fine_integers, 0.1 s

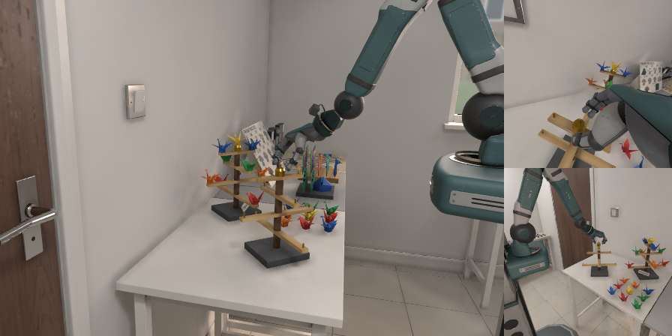R 535 44 271, 27 42 -86, 84 -54 0, 42, tips 15 18 124, 24 75 125, 6 75 125. Base. Camera 108 1005 506, 47 -85 -23, -87 -49 3
53452,4382,27063,-24671,-13530,-6671,4193,1505,1826,12411,2355,7531,12543,618,7508,12542,0,0,0

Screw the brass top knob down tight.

53153,3977,27854,-24730,-13464,-6673,4177,1520,1836,12413,2353,7550,12539,620,7487,12536,-4,0,4
